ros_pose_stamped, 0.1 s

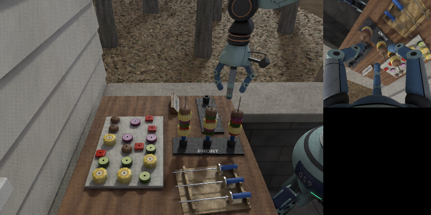R 269 -225 257, 4 6 -100, 98 -19 3, 58, tips 0 -40 147, 31 18 147, -31 18 147. Base. Camera 724 314 656, -31 -76 -57, -92 38 -1
pose: {position: {x: 0.2690, y: -0.2246, z: 0.2567}, orientation: {x: -0.770, y: -0.637, z: -0.032, w: 0.010}}
gripper: {position: 0.0582}
thumb: {thumb_x: 0.0000, thumb_y: -0.0400, thumb_z: 0.1465}
index: {index_x: 0.0309, index_y: 0.0178, index_z: 0.1466}
middle: {middle_x: -0.0309, middle_y: 0.0177, middle_z: 0.1466}
base: {forward: 0.0000, left: 0.0000, turn_left: 0.000}

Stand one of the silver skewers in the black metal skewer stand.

pose: {position: {x: 0.2798, y: -0.2052, z: 0.2488}, orientation: {x: -0.856, y: -0.516, z: -0.036, w: 0.020}}
gripper: {position: 0.0405}
thumb: {thumb_x: 0.0000, thumb_y: -0.0330, thumb_z: 0.1445}
index: {index_x: 0.0179, index_y: 0.0108, index_z: 0.1426}
middle: {middle_x: -0.0179, middle_y: 0.0107, middle_z: 0.1426}
base: {forward: -0.0002, left: -0.0001, turn_left: 0.000}
